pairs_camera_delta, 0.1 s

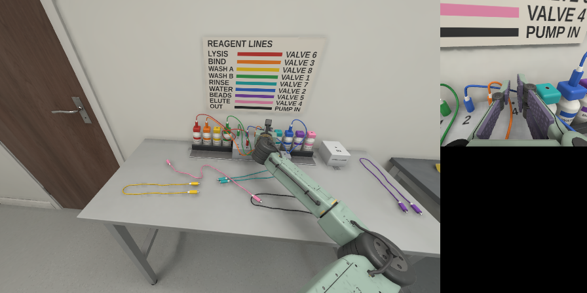R 220 -82 787, 27 -41 87, 96 17 -22, 14. Base. Head 6 36. Camera 1364, 0 -81 -58

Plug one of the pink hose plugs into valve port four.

position x=-2 y=+5 z=-7 grip=+11 | base forward=+0 left=+0 turn_left=+0.0 | head pan=+0.0 tilt=+0.1
